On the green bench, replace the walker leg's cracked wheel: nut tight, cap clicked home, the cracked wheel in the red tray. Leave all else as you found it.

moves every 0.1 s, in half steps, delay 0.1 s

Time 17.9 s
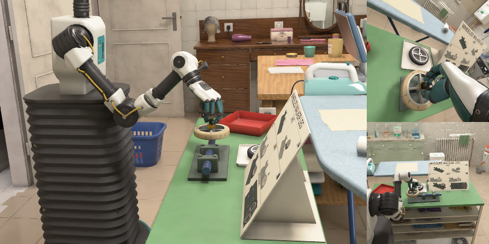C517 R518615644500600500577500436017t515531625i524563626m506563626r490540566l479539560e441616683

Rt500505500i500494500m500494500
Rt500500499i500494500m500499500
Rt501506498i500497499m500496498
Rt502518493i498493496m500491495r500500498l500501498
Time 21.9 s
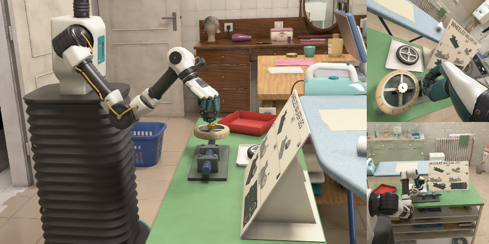C517 R514610624500600500577500437008t515535624i523558625m506559625r490543556l478542551e438612660

R473496397t501516494i499492497m499491496
R476494397t501517494
R476496397t501518493i498491496m499490495
R476496397i498491497
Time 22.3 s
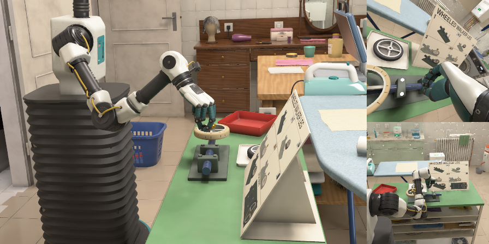C517 R509610601499600500577501437008t515536624i524557625m505559625r490543556l478542551e427606638

R475496398
R474494396
R476496397
R476494397
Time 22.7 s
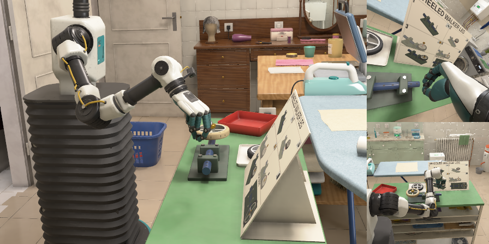C517 R504610579499600501577501437007t515536624i524557625m505559625r490543556l478542551e420596625

R476496397
R476498397
R476510401
R478526409498498499500
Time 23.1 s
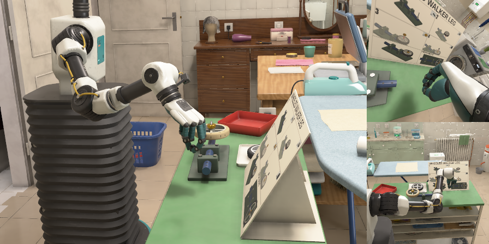C517 R499611556500600501577501437007t515536624i524557625m505559625r490543556l478542551e421587620

R484558437
R491586464
R497600489t500517494m501490496
R499594502
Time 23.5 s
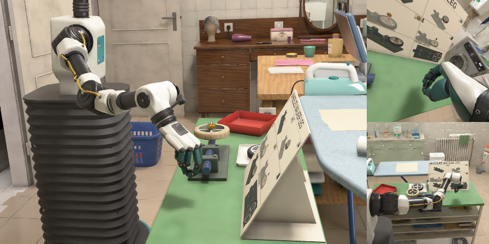C517 R497627545500600501578501437007t515536624i524557625m506559625r490543556l478542551e426586621

R500576507
R499552506
R499532506
R497522505t501513496i498494498m499492497
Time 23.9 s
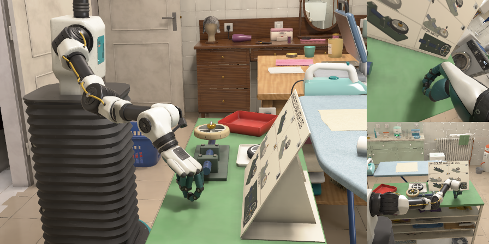C517 R497641546500600501578500437008t515535624i524557625m507560625r490543556l478542551e428588624

R497510505498500499500t500505499i499498499m500497499
Rt500499500i500501500m500501500
Rt500497500i500503500m500503500
Rt500496500i500505500m500505500
